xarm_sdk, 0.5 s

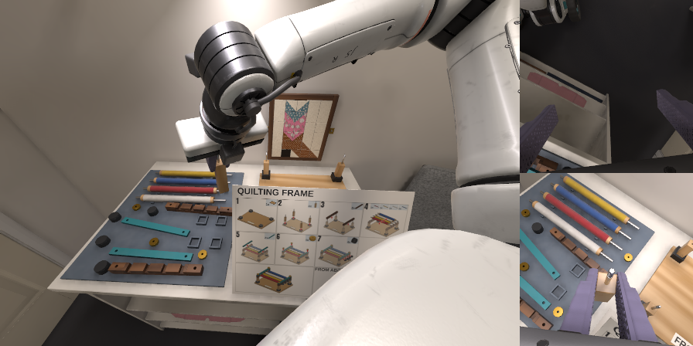R 461 -151 309, 59 -6 -81, -11 -99 0, 23. L 320 359 203, 0 0 -100, 0 100 0, 128. Base. Head -34 40. Camera 140 -48 553, 63 -43 -64, -56 -83 0
right.set_servo_cartesian([461.0, -151.0, 309.4, -179.8, -36.1, -6.6])
right.set_gripper_position(152)
left.set_servo_cartesian([319.9, 358.9, 203.4, -179.9, 0.0, -179.9])
left.set_gripper_position(850)
base.move(0.0, 0.0, 0.0)
head.move(-34.4, 40.1)

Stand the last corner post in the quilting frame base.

right.set_servo_cartesian([460.1, -216.2, 293.6, -180.1, -36.1, 15.3])
right.set_gripper_position(1)
left.set_servo_cartesian([319.7, 358.9, 203.5, -180.0, 0.0, -179.9])
head.move(-34.2, 40.0)
